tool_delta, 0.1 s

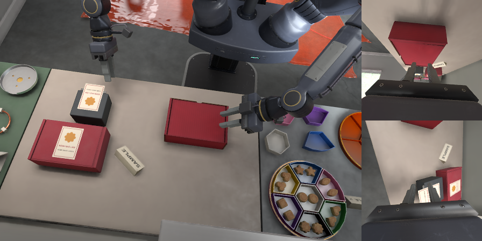R -195 694 485, 9 82 -57, -14 -56 -82, 32. L 191 685 329, -70 71 9, -13 0 -99, 30. Base. Camera 811, 7 90 42, 100 -7 0

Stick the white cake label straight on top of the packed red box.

R459485481485489494500 L500500500500500500500 B500500500
